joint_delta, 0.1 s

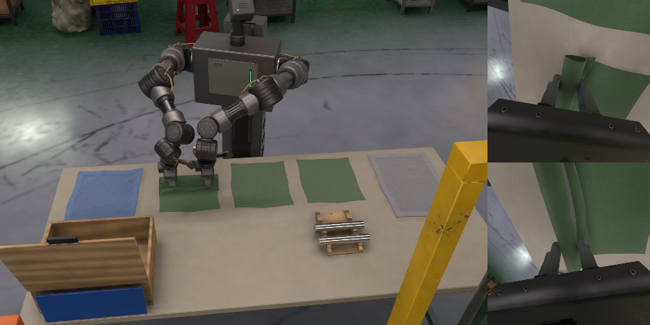R joints 106 -3 -135 60 -75 49 36, 567 -138 58, -33 -11 -94, 89 29 -34, 31. L joints 107 -7 -127 69 -54 49 100, 524 -10 55, -33 -11 -94, 89 29 -35, 31. Torso joints 636. Base. Camera 1856 409 1259, -76 -16 -63, -21 98 1

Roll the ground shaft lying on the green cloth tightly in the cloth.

R510523533532512455524490 L516503507522495463511469 B500500500
